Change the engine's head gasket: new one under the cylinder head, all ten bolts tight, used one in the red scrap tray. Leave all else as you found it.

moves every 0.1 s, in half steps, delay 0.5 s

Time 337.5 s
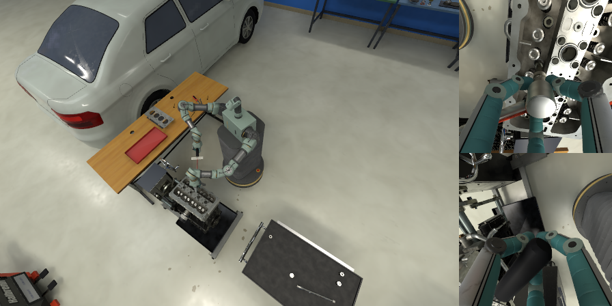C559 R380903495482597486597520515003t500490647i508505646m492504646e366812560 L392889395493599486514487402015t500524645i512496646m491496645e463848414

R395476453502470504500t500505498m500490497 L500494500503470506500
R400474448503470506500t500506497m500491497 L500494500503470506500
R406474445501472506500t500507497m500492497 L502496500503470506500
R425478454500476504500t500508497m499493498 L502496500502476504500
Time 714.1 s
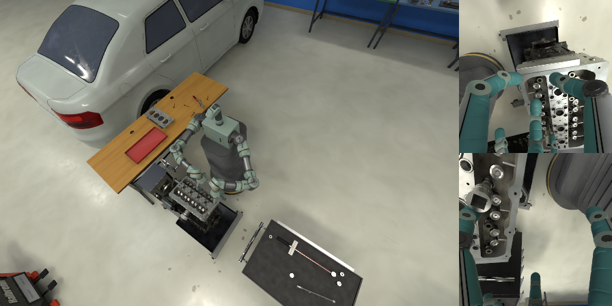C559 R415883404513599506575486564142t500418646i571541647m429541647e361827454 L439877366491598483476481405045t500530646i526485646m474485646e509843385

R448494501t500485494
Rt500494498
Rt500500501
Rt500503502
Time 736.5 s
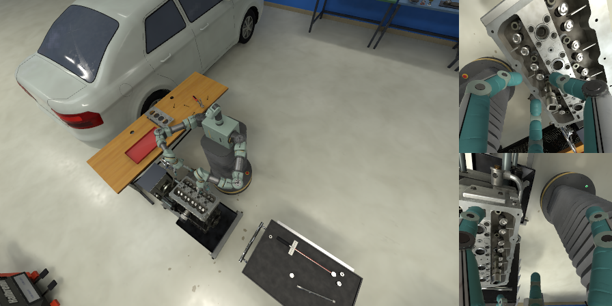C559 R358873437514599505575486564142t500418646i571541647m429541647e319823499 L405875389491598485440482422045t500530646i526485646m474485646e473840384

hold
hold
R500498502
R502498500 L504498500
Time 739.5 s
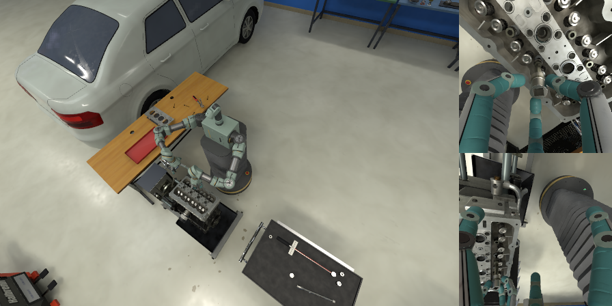C559 R356873439514599505575486564142t500418646i571541647m429541647e319823499 L395884396491598485430483430032t500524647i520488646m479488646e465848387

Li496503500m504502500
Li496503500
Li496503500m504502500
Lt500501500i499500500m504502500
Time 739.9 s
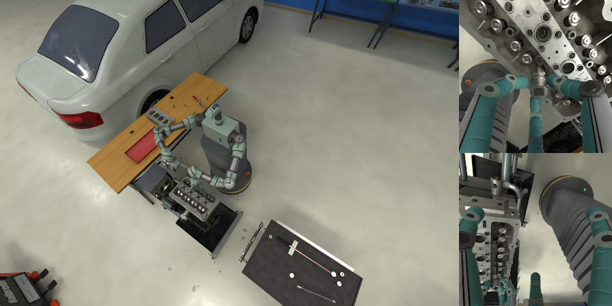C559 R356873439514599505575486564142t500418646i571541647m429541647e319823499 L395884396491598485430483430028t500525646i517490646m482490646e465848387

Lm504502500
Lt500490497i488507493m511507494
Lt500480492i477514484m520512485
Lt500474487i472517477m525516478
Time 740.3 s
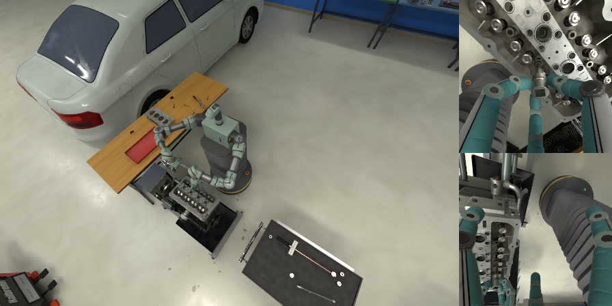C559 R356873439514599505575486564142t500418646i571541647m429541647e319823499 L395884396491598485430483430022t500526646i512493647m486492646e465848387

Li478516481m521516481
Lt500475487i482515484m516517485
Li482515484m515518486
Li482516484m514519486
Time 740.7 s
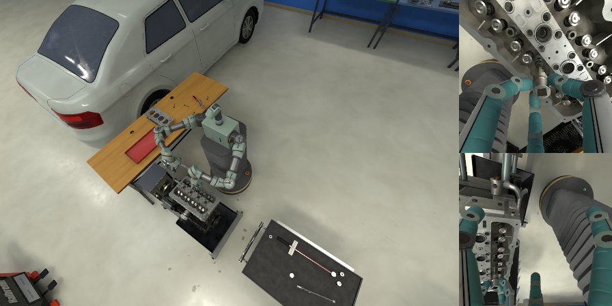C559 R356873439514599505575486564142t500418646i571541647m429541647e319823499 L395884396491598485430483430018t500527646i510494646m490493646e465848387

hold
Lt500481491i486512488m513512489
Lt500493498i495504497m504505497
Lt500501500i501500500m499500500
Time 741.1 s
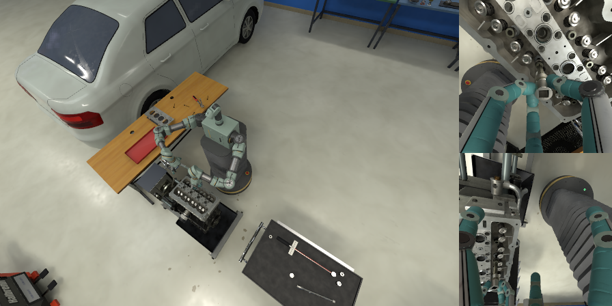C559 R356873439514599505575486564142t500418646i571541647m429541647e319823499 L395884396490598485430483430011t500525646i504495644m496493643e465848387

Lt500502500i502499500m498499500
Lt500502500i503499500m497499500
Lt500503500i503498500m497498500
Lt500507500i514493501m487495502
Lt500505500i515493501m486495502
Lt500501500i513494502m487497502
Lt500496500i508497501
Lt500494500m496499501
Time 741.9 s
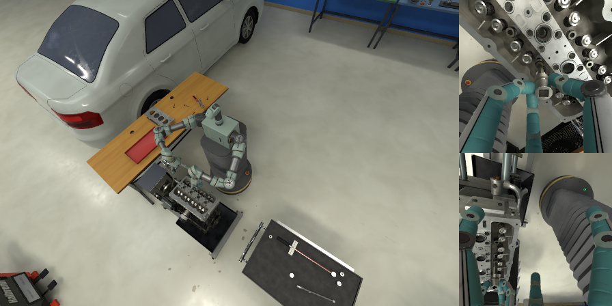C559 R356873439514599505575486564142t500418646i571541647m429541647e319823499 L395884396491598485430483430016t500528646i506494644m494491643e465848387

Li502499501
Lm498500501
Lt500498500
Lt500498500
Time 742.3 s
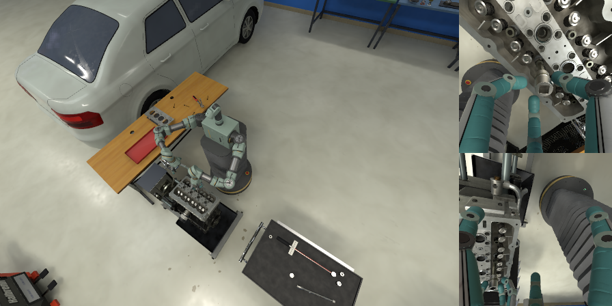C559 R356873439514599505575486564142t500418646i571541647m429541647e319823499 L395884396491598485430483430038t500534646i520487645m481487645e465848387

hold
Lt500497500
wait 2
Lt500497499
hold
Lt500497499
L502498502
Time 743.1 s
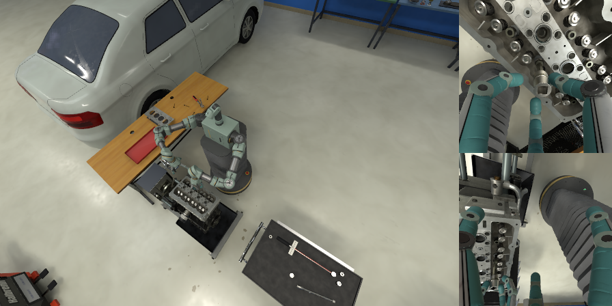C559 R356873439514599505575486564142t500418646i571541647m429541647e319823499 L395884396491598485430483430040t500529647i524486647m476486647e465848387

L500498500
L498496498t500496499
L498496496
L498494496t500497499
L498494496
L498494496t500499499
L498496496t500502500
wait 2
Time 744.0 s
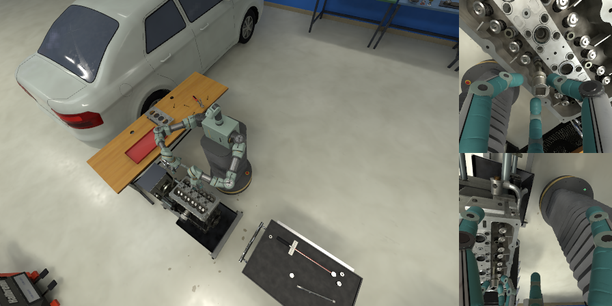C559 R356873439514599505575486564142t500418646i571541647m429541647e319823499 L394884396491598485430483430039t500526646i524486647m476486647e464848388

Lt500501501
hold
Lt500497501i496503500m504502500
Lt500495500i495503500m505503500
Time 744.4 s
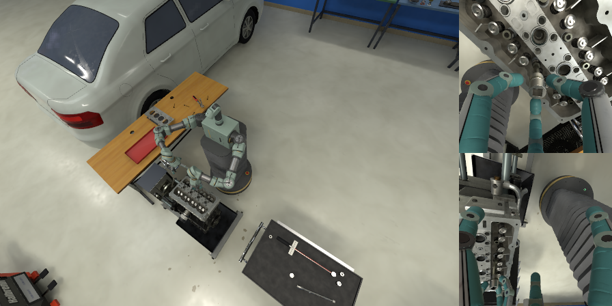C559 R356873439514599505575486564142t500418646i571541647m429541647e319823499 L393884395491598485430483430039t500526646i524486647m476486647e464848388

Lt500494500i495503500
Lt500494500i495503500m505503500
Lt500494500i495503500m505503500
Lt500494500i495503500m505503500
Lt500500499i495503500m505503500
Li499501499m505503500
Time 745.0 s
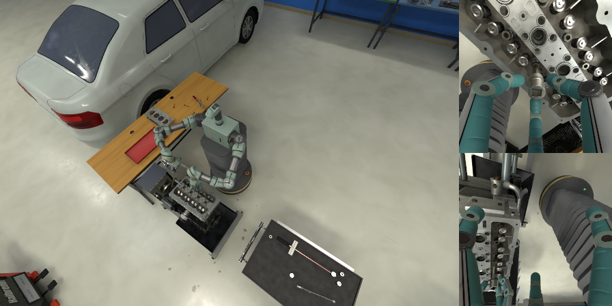C559 R356873439514599505575486564142t500418646i571541647m429541647e319823499 L393884395491598485430483430034t500525647i521487647m478488647e464848388

Lt500496498i497502498m502501499
Lt500482493i482510489m516509490
Lt500473486i470517479m527515479
Lt500473485i470518477m529517477
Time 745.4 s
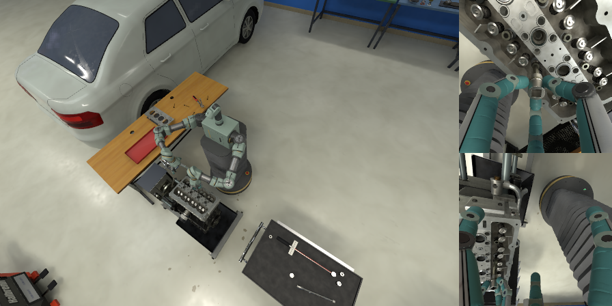C559 R356873439514599505575486564142t500418646i571541647m429541647e319823499 L393884395491598485430483430022t500519648i516490647m484491647e464848388

Li471519478m528517478
Li473520479
hold
Li474520479
hold
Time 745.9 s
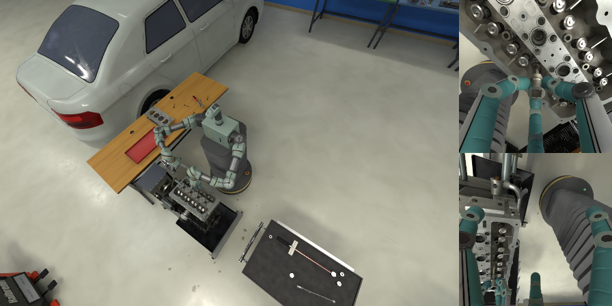C559 R356873439514599505575486564142t500418646i571541647m429541647e319823499 L393884395491598485430483430017t500518647i513490646m487492646e464848388

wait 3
L504494504i474521479m527518479
hold
hold
Lt500472484i473522477m528519477
Lt500469481i470524472m531521472
Lt500467478i467525468m534522468
R498498504 L502496502500498500500t500465477i465526466m535523466
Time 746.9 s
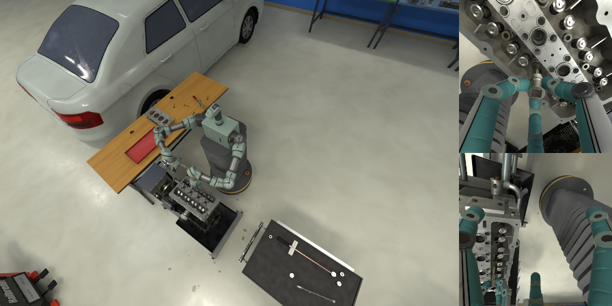C559 R356873439514599505575486564142t500418646i571541647m429541647e319823499 L393884395491598485430483430016t500518647i512490646m488492646e464848388

R470498523 L502496502502486502500t500466477
R438498545 L502496502502472504500m534523466
R412496563 L502496500505460506500t500470482i470523474m529521474e498498500
R410496566 L502496502505456508500t500473484i473521477m526520477
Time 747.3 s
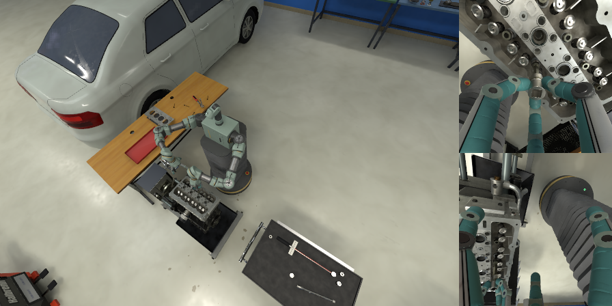C559 R356873439514599505575486564142t500418646i571541647m429541647e319823499 L394884395491598485430483430016t500518647i513491646m488492646e464848388

R439496547 L502496500505456508500t500473485i474521479m525520479
R470498523 L504496500505456508500t500472484i472521478m525520478
L504496500505458508500t500469481i467521473m527523474
L506496497505460506500t500466477i463521467m528525470
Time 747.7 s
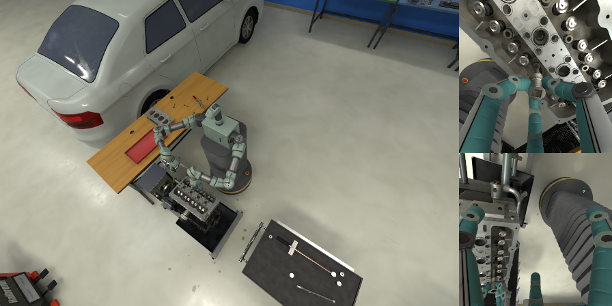C559 R352873442514599505575486564142t500418646i571541647m429541647e317823504 L394884395491598485435483426015t500518647i513492646m489492646e464847388

L506488499502472504500t500464476i461520465m529527468
L506476503502484502500t500465477
L509456507i460518466m527529468
L505446512
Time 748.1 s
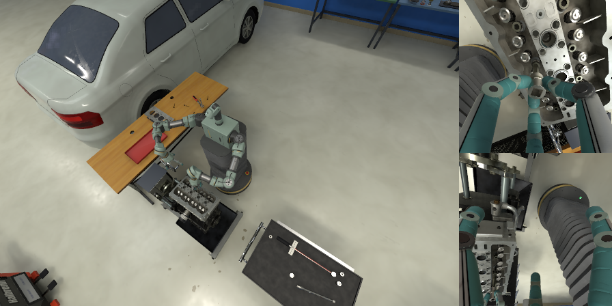C559 R339873451514599505575486564142t500418646i571541647m429541647e313825515 L393884395491598485457482411016t500518647i516495646m491491645e465846387

L475456529t501469481i465515473m521527476
L441474548t501473485i470513480m516525482e430482523
L414490563t501470482i467515475m520527477e399496539
L410498564t501466478i466518472m526528473
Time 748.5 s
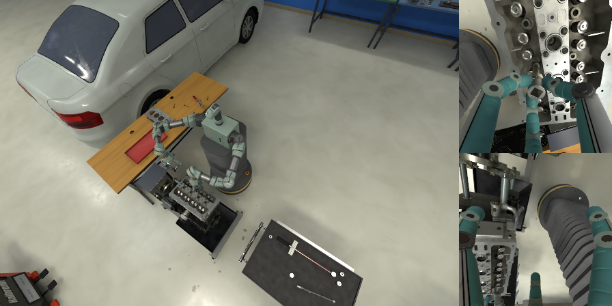C559 R339873450514599505575486564142t500418646i571541647m429541647e313825515 L393883395491598485474483405016t500518647i516496646m493490645e465842387

L436510545t501463475i466521469m532527467
L468522521t501464476i470522471m535525466
L496522502i475524474m537523465
Li479525476m540520465
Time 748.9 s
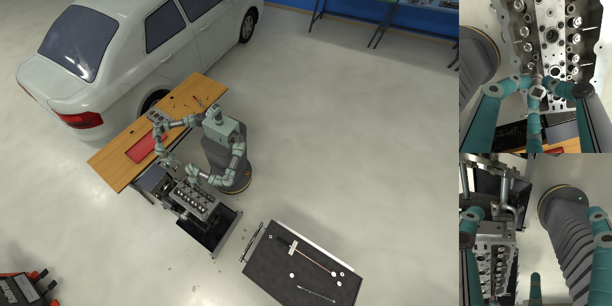C559 R339873450514599505575486564142t500418646i571541647m429541647e313825515 L390876399490598485475483404016t500519647i514494646m490491645e460835388

hold
Lt500464475i480526477m541519465
hold
R502496502 L502498502498500502500i481528477m541518465
